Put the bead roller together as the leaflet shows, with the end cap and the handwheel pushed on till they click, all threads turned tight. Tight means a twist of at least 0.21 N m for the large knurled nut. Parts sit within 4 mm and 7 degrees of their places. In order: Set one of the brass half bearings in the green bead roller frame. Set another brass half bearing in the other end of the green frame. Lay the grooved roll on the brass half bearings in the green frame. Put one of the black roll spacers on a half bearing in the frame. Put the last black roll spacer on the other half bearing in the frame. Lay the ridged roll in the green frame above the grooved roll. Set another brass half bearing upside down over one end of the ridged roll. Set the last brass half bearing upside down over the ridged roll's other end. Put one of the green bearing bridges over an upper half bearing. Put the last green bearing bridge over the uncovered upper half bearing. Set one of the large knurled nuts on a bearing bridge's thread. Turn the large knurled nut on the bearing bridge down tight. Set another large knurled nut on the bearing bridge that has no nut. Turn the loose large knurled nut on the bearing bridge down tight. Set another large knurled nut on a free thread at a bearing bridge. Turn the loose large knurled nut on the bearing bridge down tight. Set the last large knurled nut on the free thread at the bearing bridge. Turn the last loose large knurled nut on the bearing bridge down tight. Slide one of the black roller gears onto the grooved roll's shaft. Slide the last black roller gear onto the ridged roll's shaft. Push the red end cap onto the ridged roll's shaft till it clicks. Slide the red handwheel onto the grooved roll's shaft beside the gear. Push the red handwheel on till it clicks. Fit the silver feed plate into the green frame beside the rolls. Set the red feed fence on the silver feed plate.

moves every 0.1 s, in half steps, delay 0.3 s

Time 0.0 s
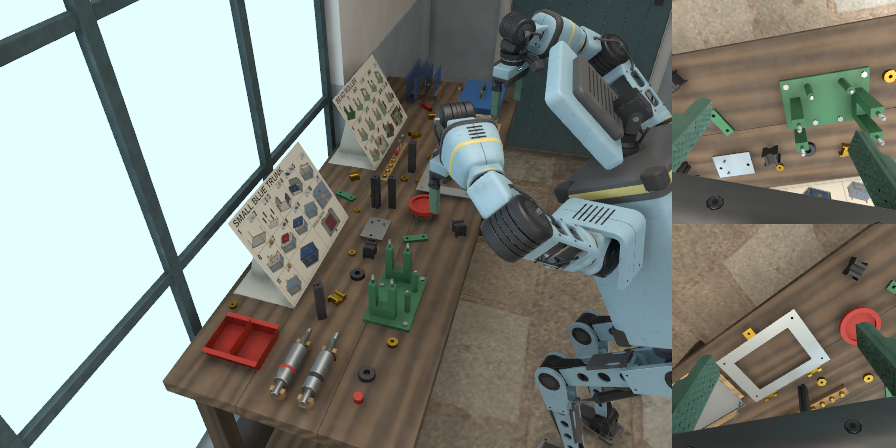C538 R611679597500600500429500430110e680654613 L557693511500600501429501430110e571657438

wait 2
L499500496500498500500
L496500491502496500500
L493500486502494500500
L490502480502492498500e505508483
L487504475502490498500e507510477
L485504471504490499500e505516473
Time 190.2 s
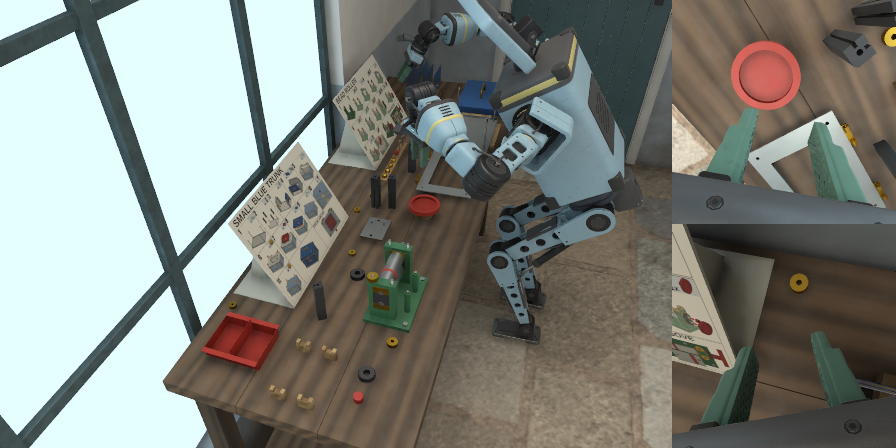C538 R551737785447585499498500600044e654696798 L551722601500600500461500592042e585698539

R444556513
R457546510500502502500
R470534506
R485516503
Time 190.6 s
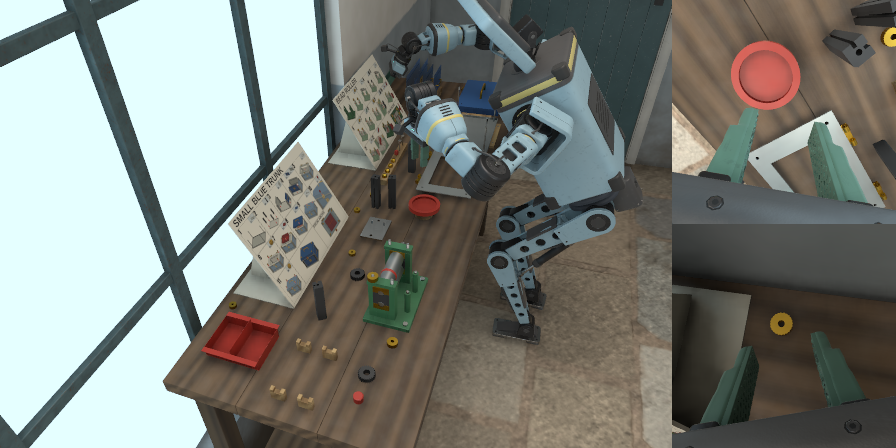C538 R537748790448585502504500600044e643700794 L551722601500600500461500592042e585698539

R494506501
hold
hold
R497516495 Le502492498
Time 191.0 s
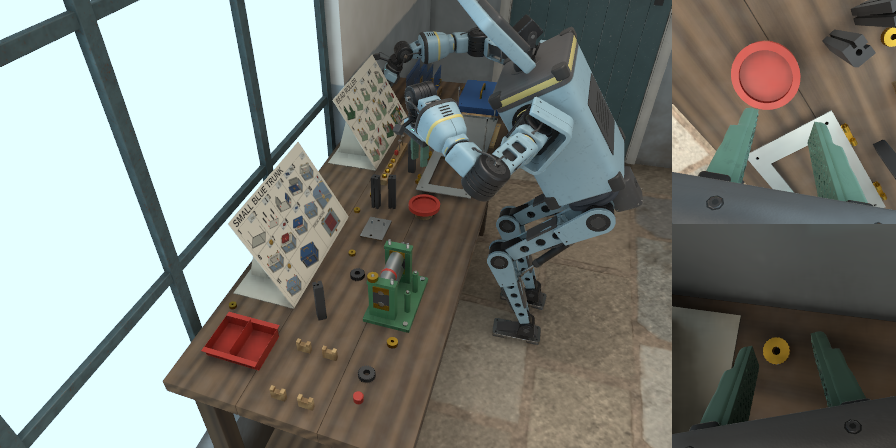C538 R530756792447585502504500600044e637704790 L551722601500600500461500592042e585698539

R492534490
R490542488
R492544490
R493534493
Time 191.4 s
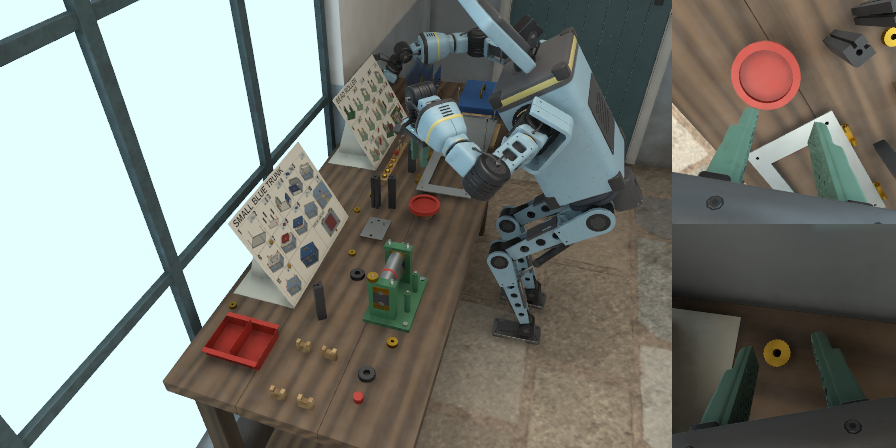C538 R530758791447585502504500600044e635705789 L551721601500600500461500592042e585697539

R497528495
R500516498
hold
hold
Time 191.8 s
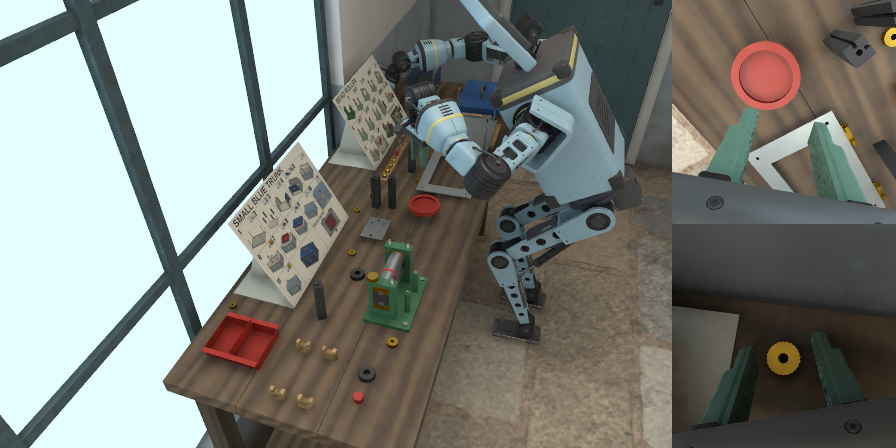C538 R528767789447585502504500600044e634709788 L551722601500600500461500592042e585697539

R500498500502502500472
hold
R500500500500500500500
hold
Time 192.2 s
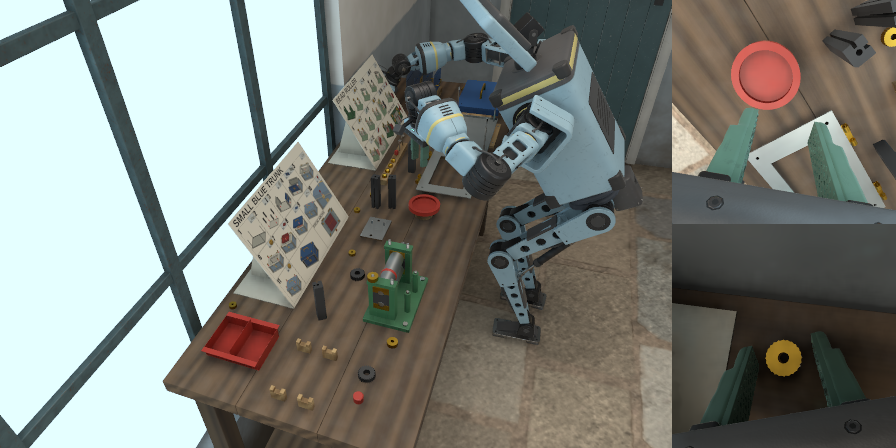C538 R528768789447585502504500600044e634709788 L551722601500600500461500592042e585697539

hold
hold
R504476509
R511450516
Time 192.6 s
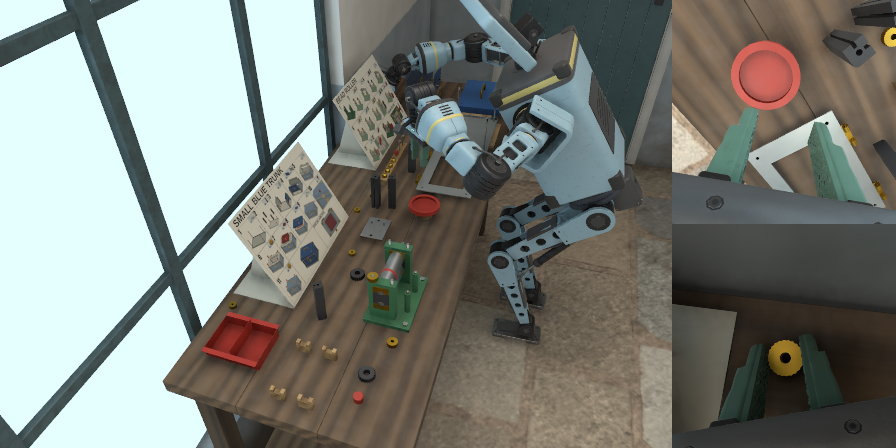C538 R528768789447585503505499600026e634709788 L551722601500600500461500592042e585697539

R517422516
R529410508
R554406495
R580412479e576452540
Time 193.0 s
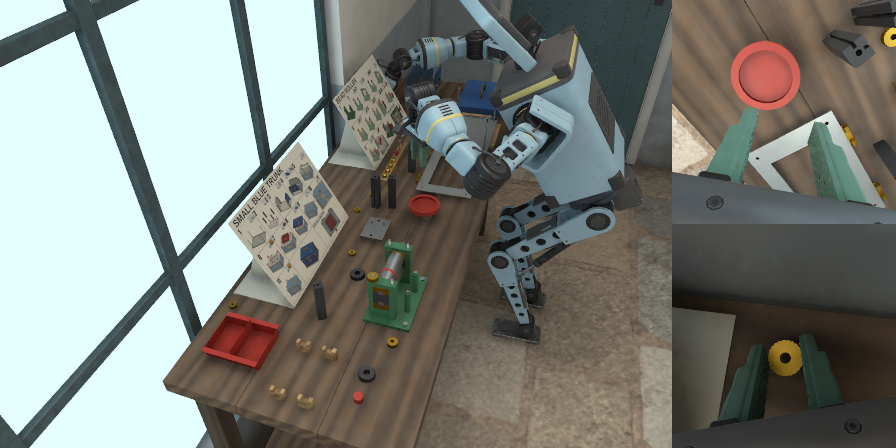C538 R530758792447585503505499600026e636705790 L551722601500600500461500592042e585697539

R598422467e588456538
R605430456500498498500e591462533
R596442429501490494500
R576448403504480491500
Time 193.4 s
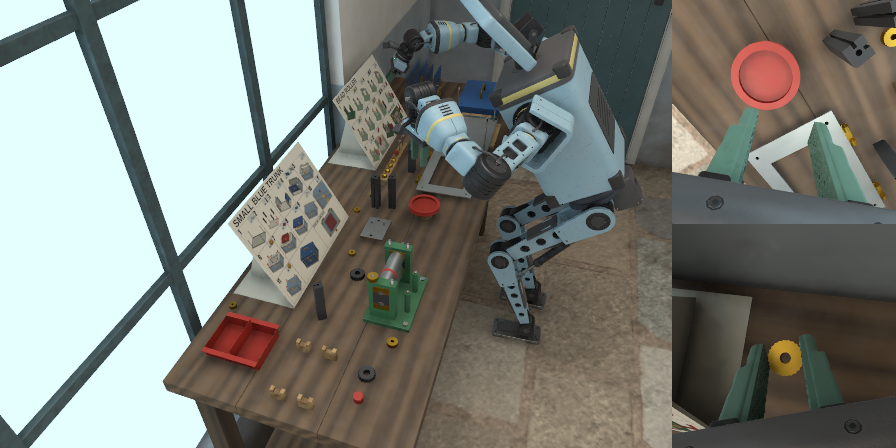C538 R543741789446584504505499600026e646697795 L551721601500600500461500592042e585697539

R550462382507462485500
R531472365510442480500
R516480358511426478500e433468466
R509484355509416477500e421474458
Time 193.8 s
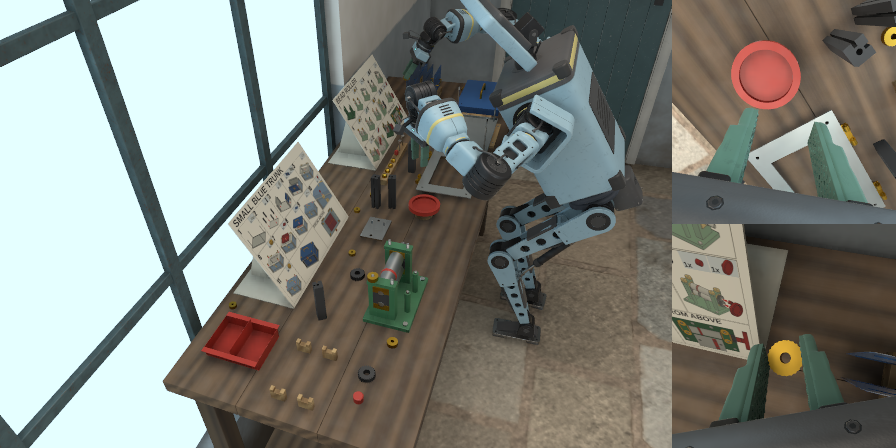C538 R562728769451587499490496599026e660689799 L551721601500600500461500592042e585697539

R506484356504410480500e412484450
R508486359499406484500e415492446
R509484361494404489500
R509484361487404493500
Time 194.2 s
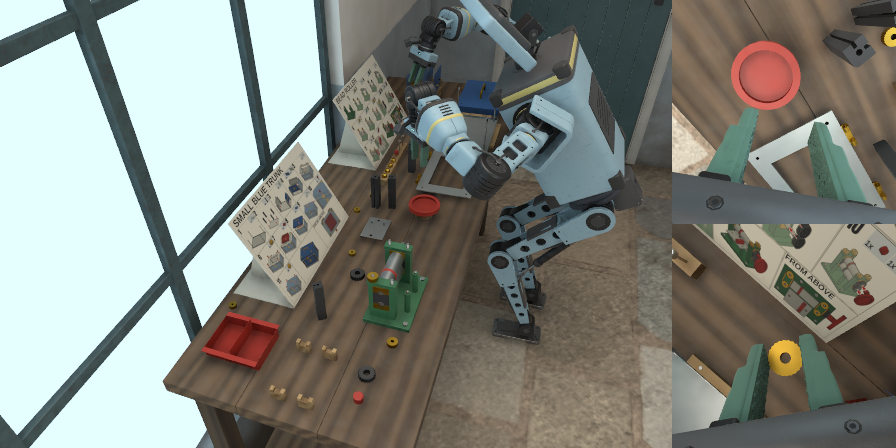C538 R565724742469594484442495581026e648684793 L551722601500600500461500592042e585697539

R507480361482408496500
R507480361480414500500
R507480363477424504500
R505482373477438504500e440512414
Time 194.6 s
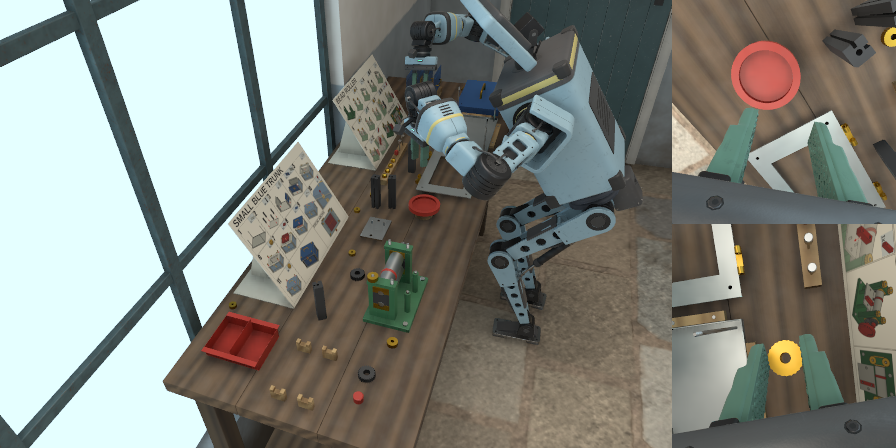C538 R567721712496593465403504522026e630685781 L551722601500600500461500592042e585697539

R504486399481456502500
R502490431487474502500
R501494465
R500498490498498502500
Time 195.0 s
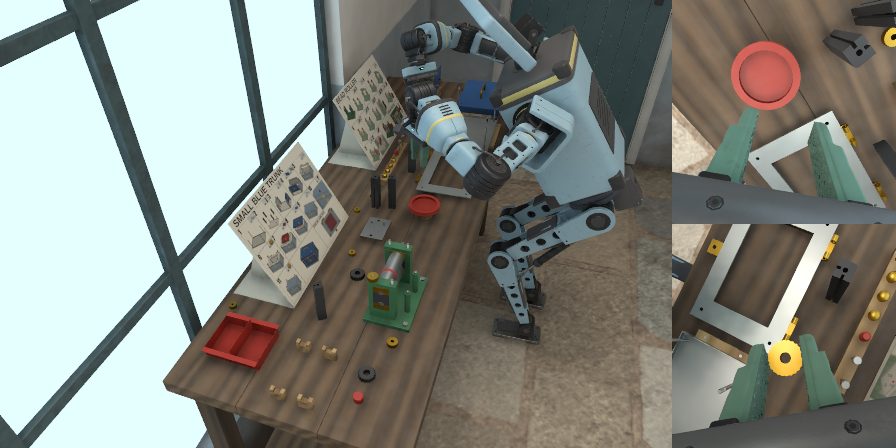C538 R568716681518586453406502467026e612689759 L551722601500600500461500592042e585697539

hold
hold
B500501500
B500502500
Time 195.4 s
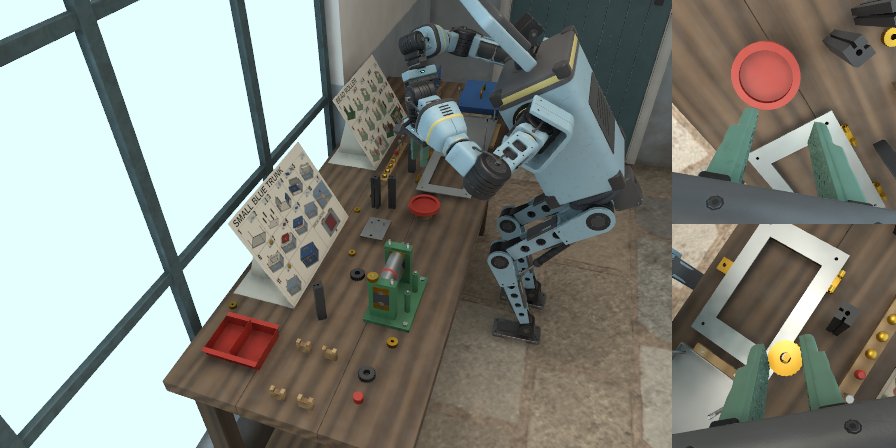C538 R568715677520585451407500462026e610689756 L551722601500600500461500592042e585697539

B499504500
B499506500
B498509500
B498511500
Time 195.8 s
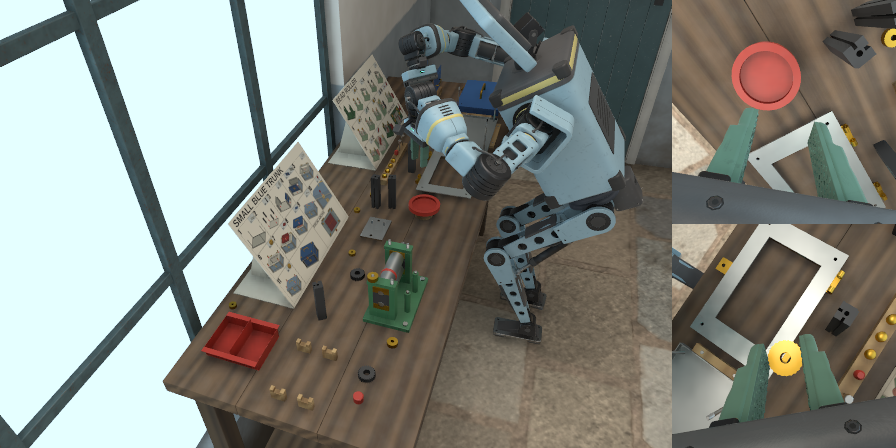C538 R568715676520585451407500462026e610690755 L551722600500600500461500592042e585697538

B498513500
B497515500
B497517500
B497519501
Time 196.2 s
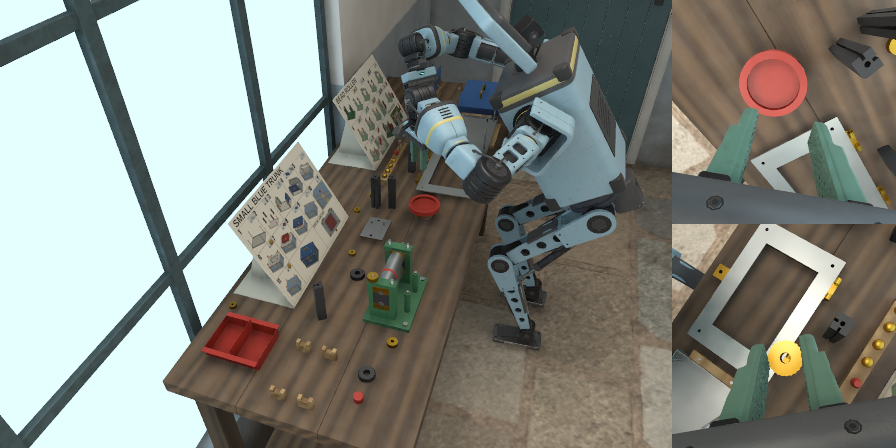C538 R567715672520585451407500462026e609690750 L550722596500600500461500592042e584697533

B496520501
B495522500
B495524500
B496526500
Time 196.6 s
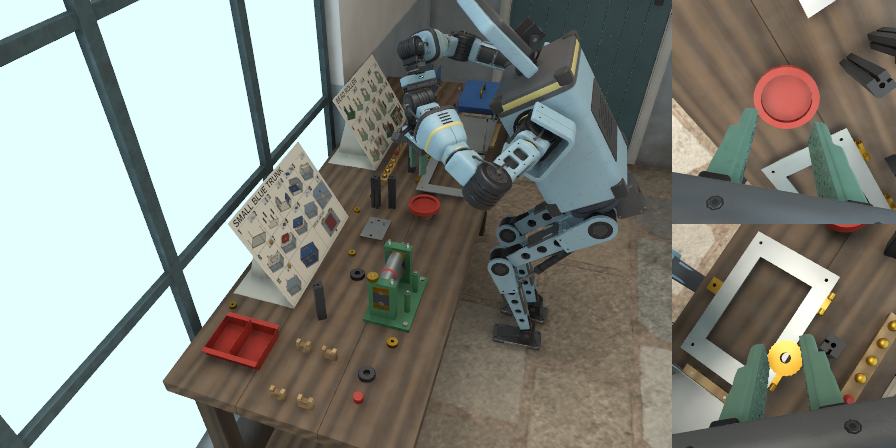C538 R565716663520585451407500462026e607690742 L548722587500600500461500592042e583697525

B495528500
B495530500
B494531501
B494532501
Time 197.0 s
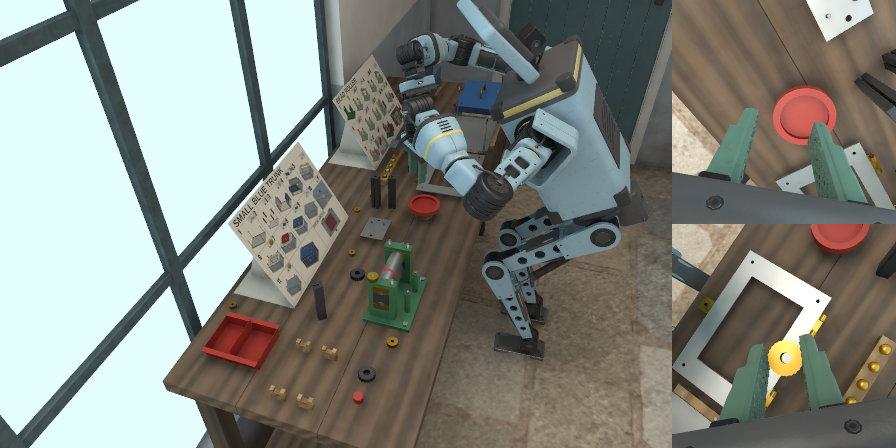C538 R562716652520585451407500462026e604689731 L545722576500600500461500592042e580697514

B494533500
B494535500
B494536500
B493537501
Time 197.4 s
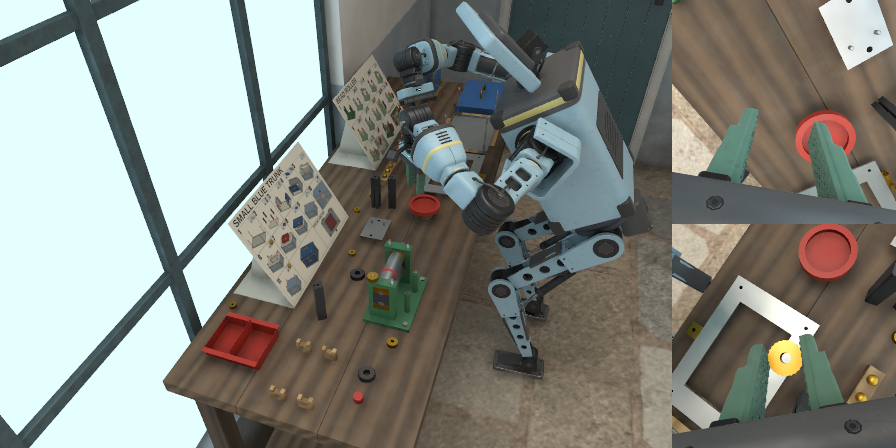C538 R560715640520585451407500462026e602690721 L543722564500600500461500592042e578697504

B493537501
B493538500
B493539500
B493540500
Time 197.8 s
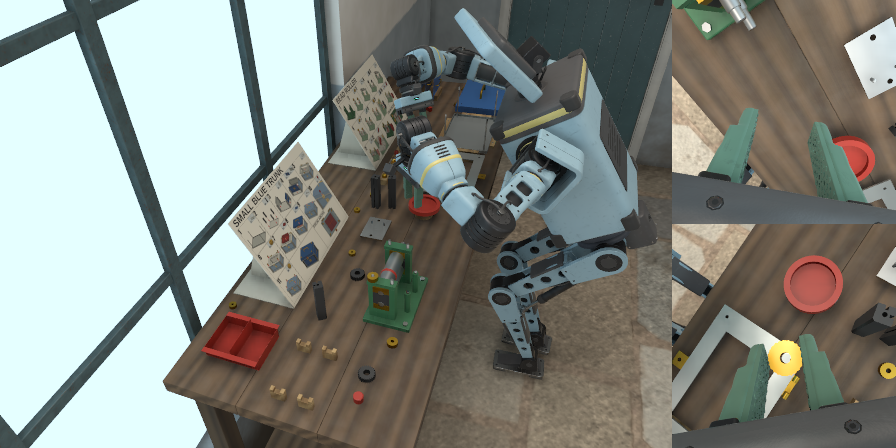C538 R556715622520585451407500462026e597690701 L539722546500600500461500592042e574697484

R500500498 B493540501
B492540501
B492540501
B493541500
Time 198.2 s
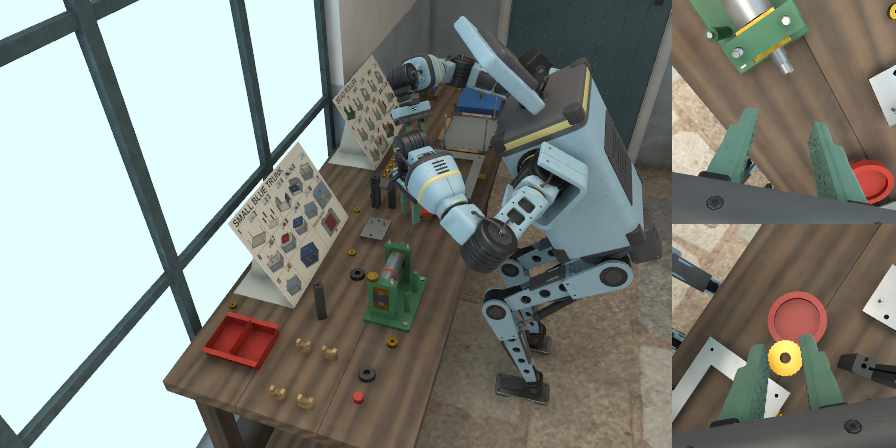C538 R552715607520585451407500462026e595690689 L536722531500600500461500592042e571697472

B493541500
B493541500
B492540501
B492540501
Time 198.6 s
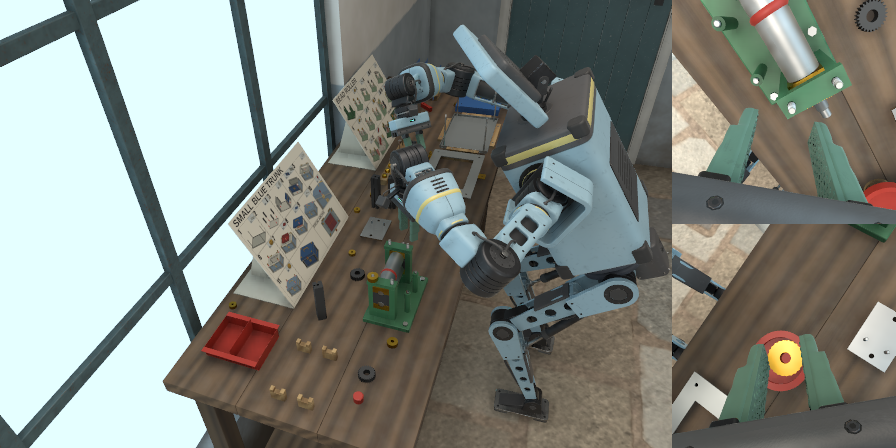C538 R548716587520585451408500462026e589690667 L531722511500600500461500592042e566697450

B493539500
B493539500
B493538500
B493537501
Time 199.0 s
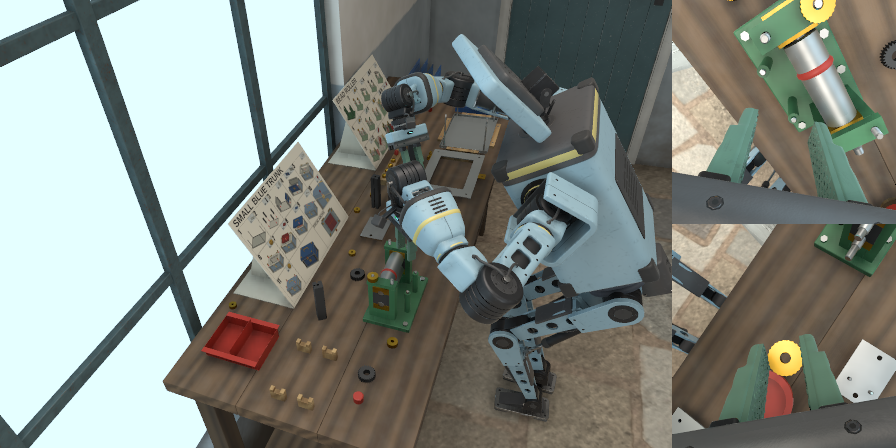C538 R544715570520585451408500462026e586690649 L528721494500600500461500592042e563697432

B494536501
B494535500
B494534500
B494533500
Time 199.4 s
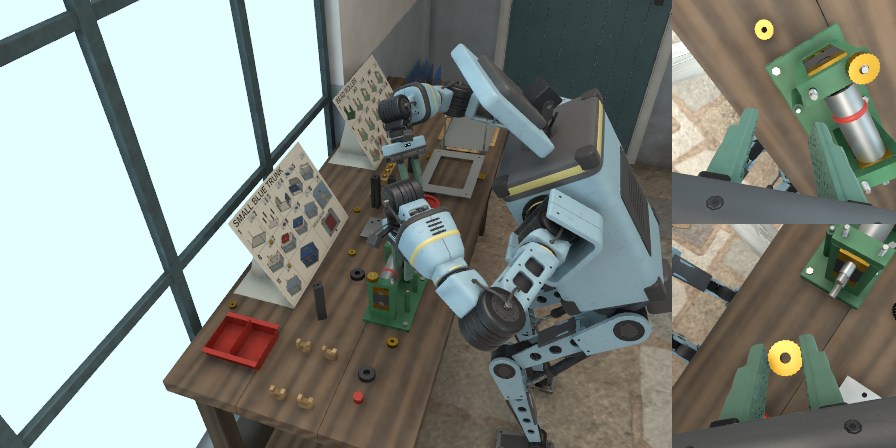C538 R541715554520585451408500462026e582690633 L525722478500600500460500592042e559697416

B494531501
B494530501
B495529500
B495527500
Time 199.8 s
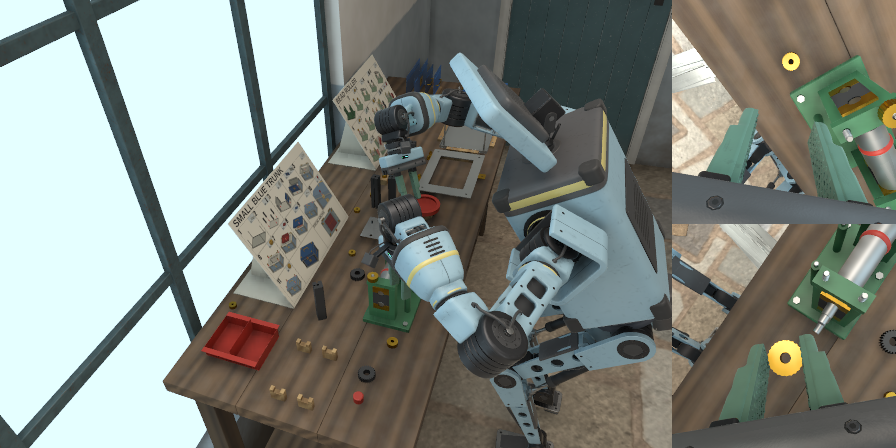C538 R537715539520585451408500462026e579690619 L521722463500600500460500592042e556697402

B495525500
B496523500
B496521500
B496520501
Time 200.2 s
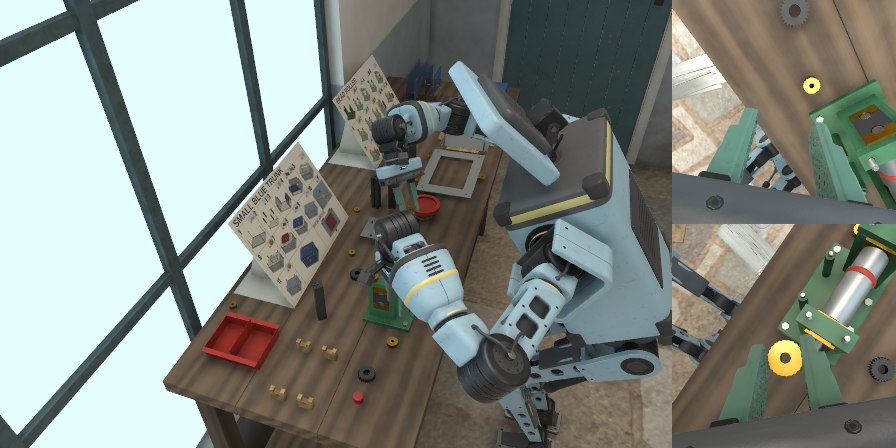C538 R535716527520585451408500461026e576690607 L519722451500600500460500592042e554697390

B497518500
B497516500
B498514500
B498511500
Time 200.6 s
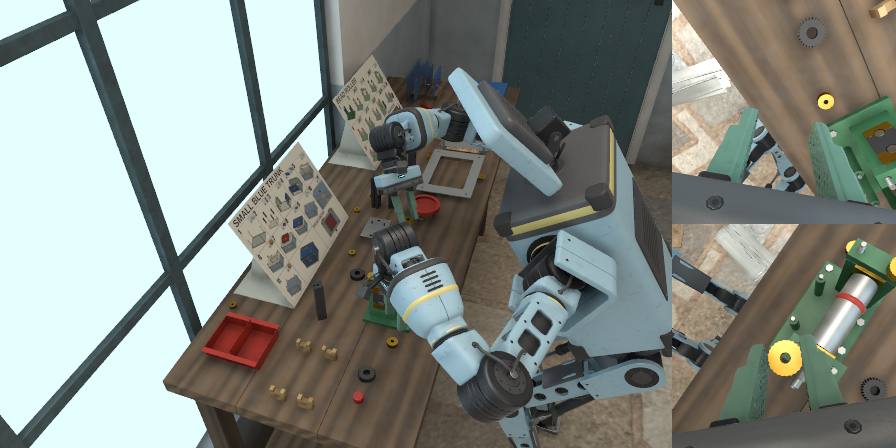C538 R533715518520585451408500461026e574690598 L517722442500600500460500592042e552697381

B498509500
B498507500
B499506500
hold
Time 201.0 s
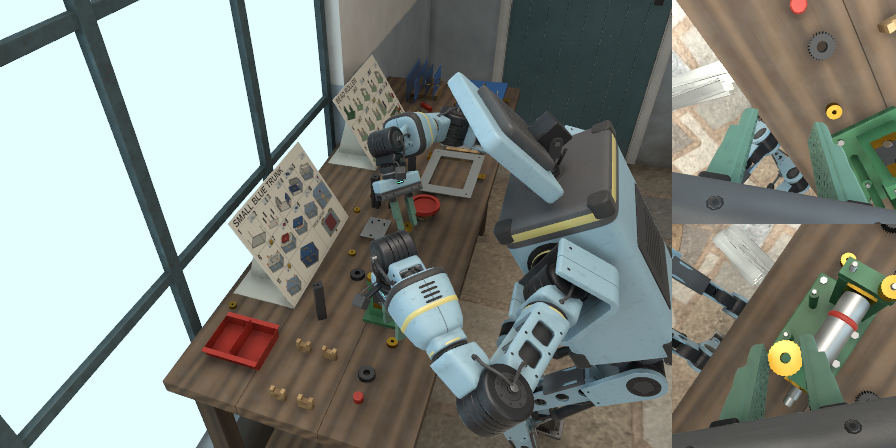C538 R532716513520585451408500461026e573690593 L516722437500600500460500592042e551697376

hold
hold
hold
hold
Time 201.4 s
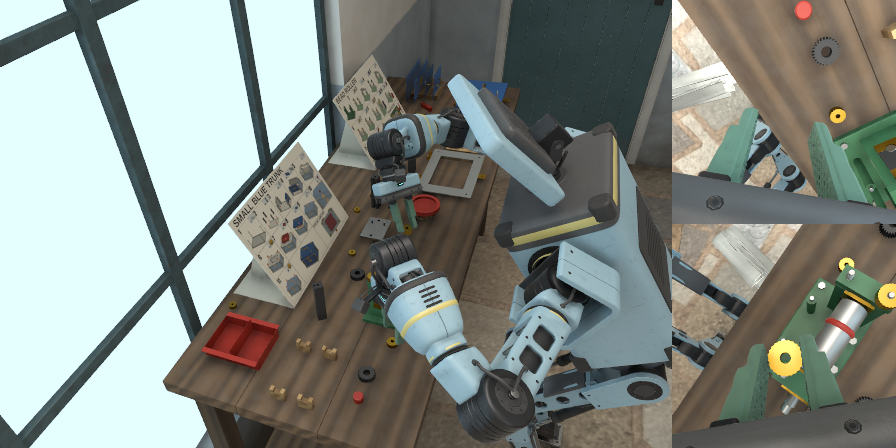C538 R532716512520585452408500461026e573690591 L516722436500600500460500592042e551697374

R502514511504468503500
R505530524505434503500
R507538524504416501500
R507538518502414498500e479498433 Le500500500
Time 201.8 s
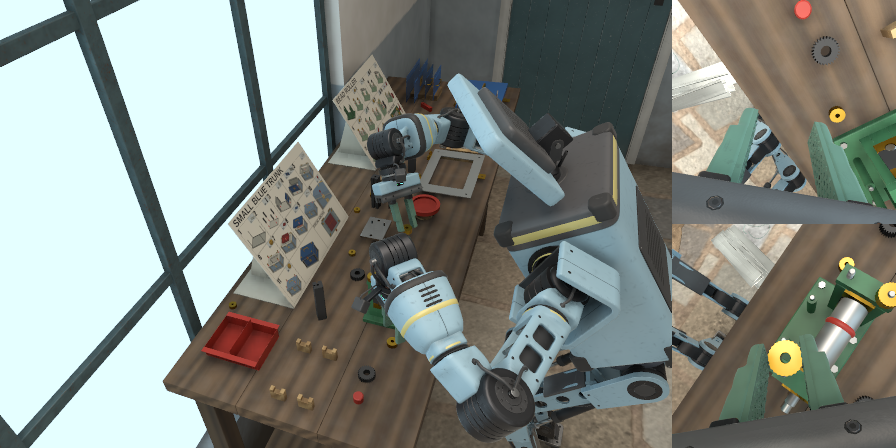C538 R532716513524586454412499453026e572690590 L516721436500600500460500592042e551697374

R506538511500430498500e487486444
R505534507498454498500e491492464
R503524505498476498500e497498483
R500512502e500490492
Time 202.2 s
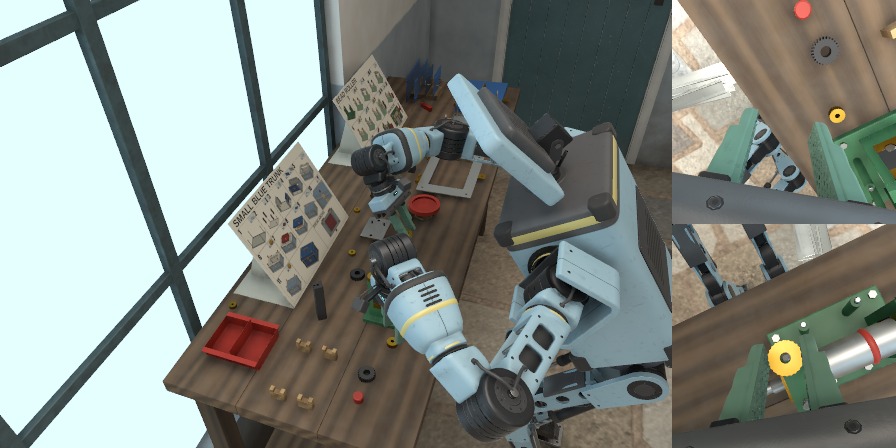C538 R533724517544586474448501415026e568692580 L516722436500600500460500592042e551697374

Re502488498
hold
hold
hold
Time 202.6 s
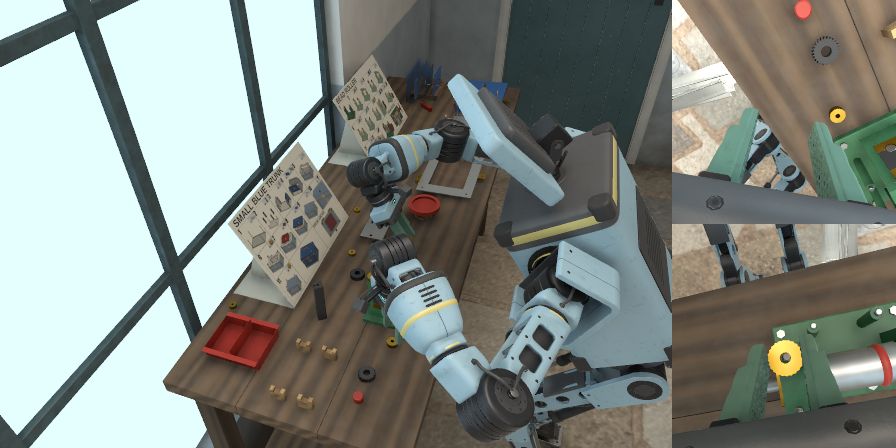C538 R534728518549585480462501408026e567691575 L516722436500600500460500592042e551697374

hold
R500502500
R502504500
R502506500
R502506500
R500508500
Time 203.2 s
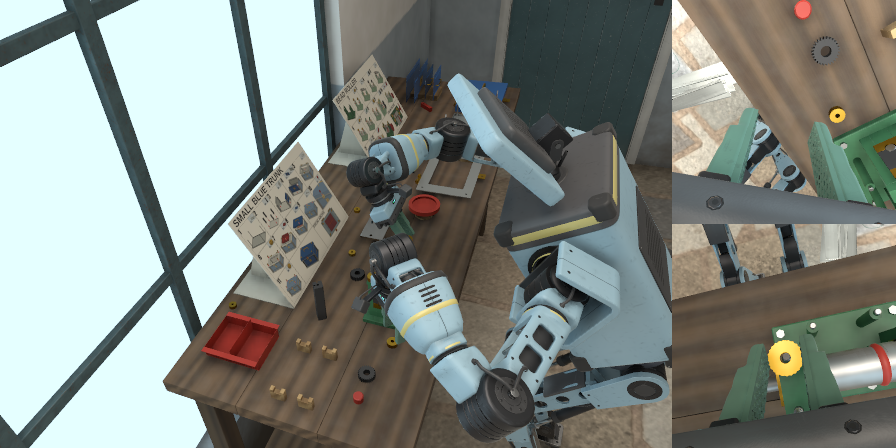C538 R534728518549585480462501408026e568690575 L516722436500600500460500592042e551697374

R500510500
R500510500
R500512500
R500512500
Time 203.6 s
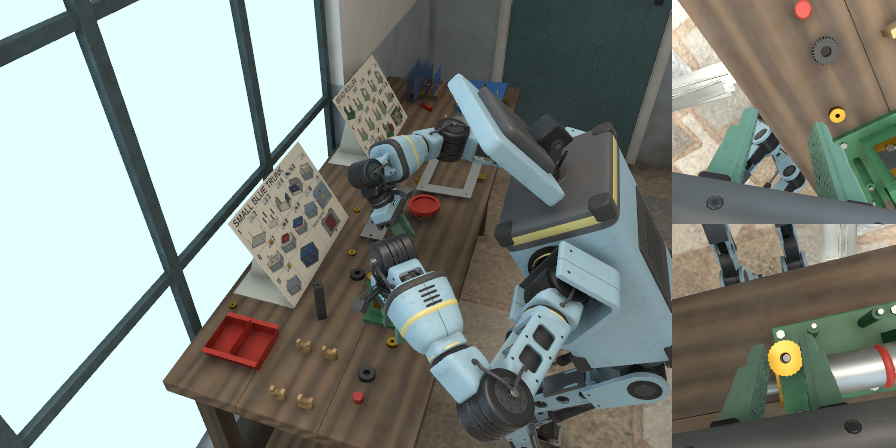C538 R534730518549585480461501408026e567691576 L516722436500600500460500592042e551697374

R500512500
R500508500498500500500
R500500500500500500500
hold
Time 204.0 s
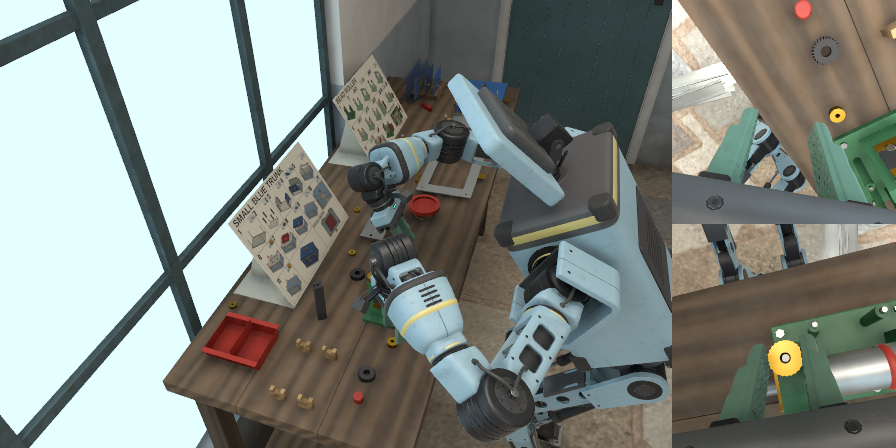C538 R534732518549585480462501408026e567692576 L516722436500600500460500592042e551697374

hold
hold
hold
hold
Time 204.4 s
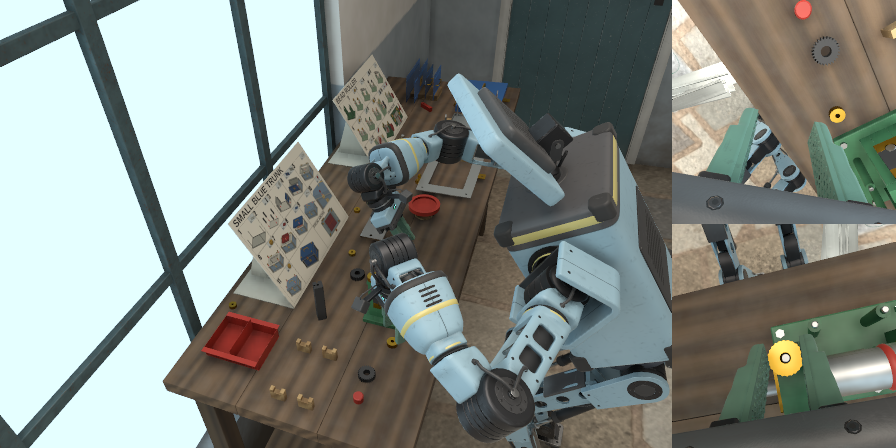C538 R534732518549585480462501408026e567692576 L516722436500600500460500592042e551697374

R500500500500500500516
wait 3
R500498500500498500500
R498482502494486509500
R498464502490468520500
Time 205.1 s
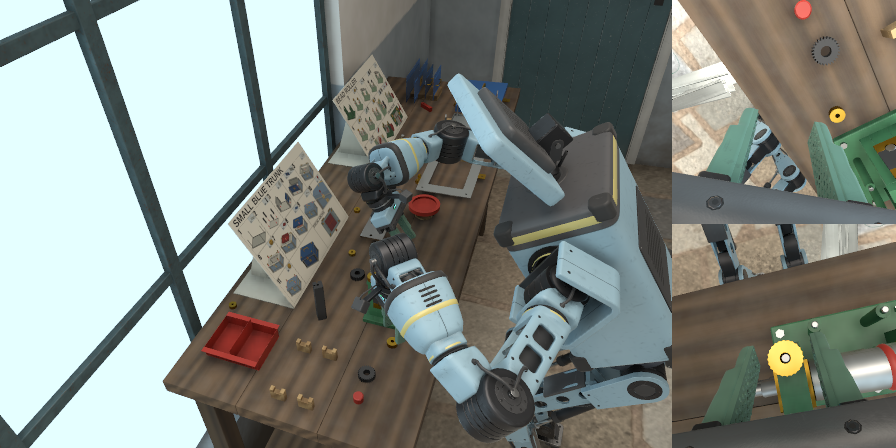C538 R534732518549585480462501408042e567692576 L516722436500600500460500592042e551697374

R498462502485448534500
R496470501484430542500
R498476502485418544500
R500482502489414545500e511474518
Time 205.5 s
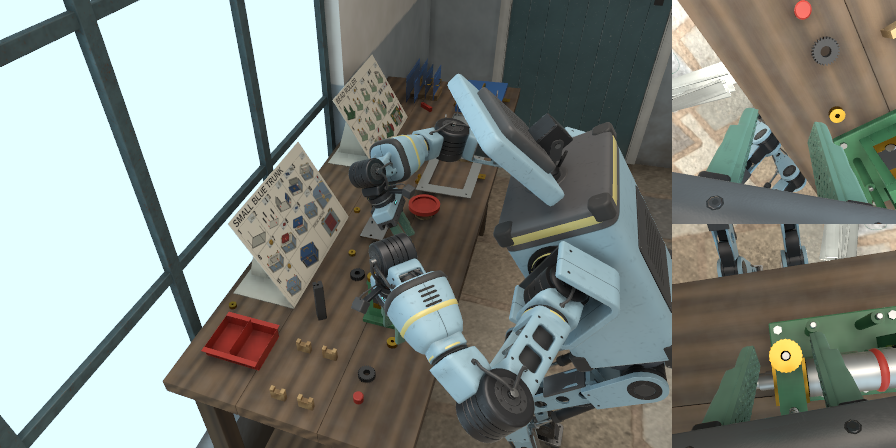C538 R534727518543589483478493403042e568688577 L516722436500600500460500592042e551697374

R500500500496414542500
R498518500501416537500
R496530501504432529500
R496534501504454519500
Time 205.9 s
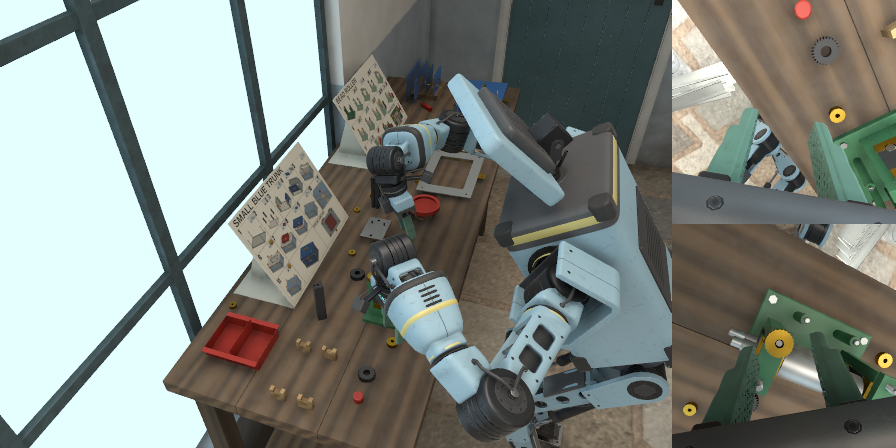C538 R533723518519598493541486410042e570684581 L516721436500600500460500592042e551697374

R498524502502476509500
hold
hold
R500510500
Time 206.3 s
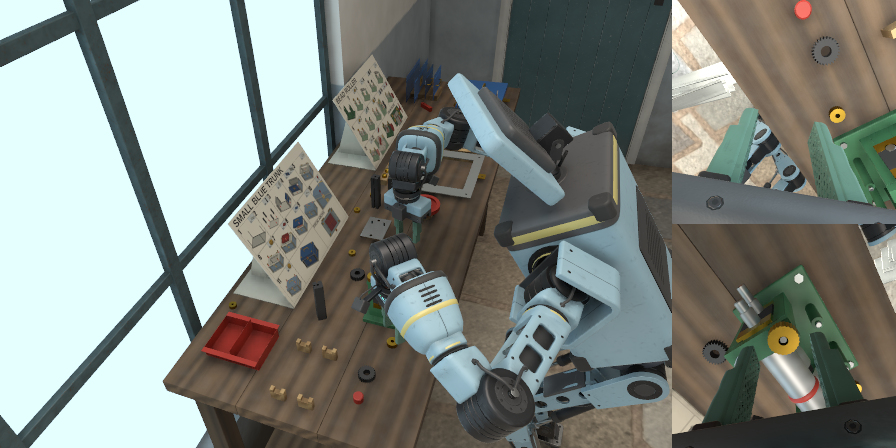C538 R533729518501600501577499437042e571686584 L516722436500600500460500592042e551697374

R500520500
R500526500
R500522500
R500514500
